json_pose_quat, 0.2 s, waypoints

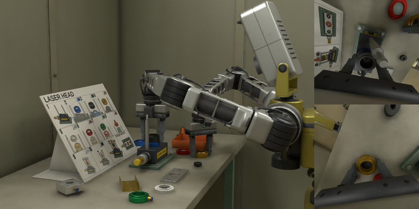R 349 -121 14, 0 0 -100, 72 69 0, 55. L 491 11 93, 0 0 -100, -100 2 0, 55. Base. Camera -50 1498 441, 33 -93 -14, -94 -33 0
{"right": {"position": [0.349, -0.121, 0.014], "rotation": [0.003, -0.391, -0.920, -0.001], "gripper": 0.055}, "left": {"position": [0.491, 0.011, 0.093], "rotation": [0.001, 0.700, -0.714, 0.000], "gripper": 0.055}, "base": [0.000, 0.000, 0.000]}

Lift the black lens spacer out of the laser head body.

{"right": {"gripper": 0.068}, "left": {"rotation": [-0.003, 0.700, -0.714, 0.002], "gripper": 0.015}, "base": [0.000, 0.000, 0.001]}
